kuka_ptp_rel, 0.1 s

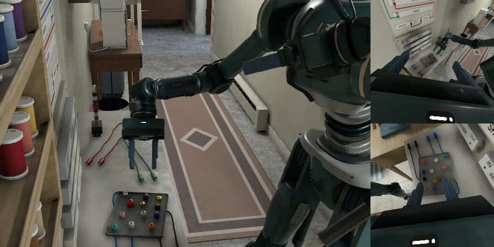R joints 26 36 -32 96 -104 68 -48, 485 -132 108, 19 67 -72, 96 -27 0, 46. L joints 23 64 26 132 -64 79 -11, 338 227 485, 46 -77 -43, -88 -48 -9, 110. Torso joints 467. Base. Camera 701 879 719, -28 -86 -43, -95 30 2

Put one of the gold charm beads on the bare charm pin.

R: PTP_REL {A1 1.38, A2 -0.63, A3 -0.94, A4 -2.71, A5 2.04, A6 2.24, A7 -4.79}
R: GRIP(23.9)
